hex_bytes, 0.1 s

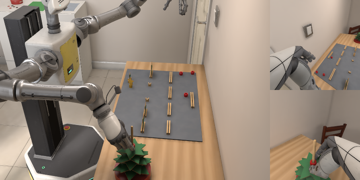R -19 741 765, 48 87 13, 25 0 -97, 9, tips 16 33 134, 17 68 136, 7 48 68, -11 46 60. L 214 543 1654, -28 90 -32, -74 0 67, 104, tips 9 10 133, 25 -112 135, 6 -113 135, -11 -113 131. Base. Camera 893, 0 55 83, 100 1 0

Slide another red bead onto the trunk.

800800800800800800E2F8007EA8008008187FF800800800800800800800800800800800800000800800800800800800800800800800800800800800800
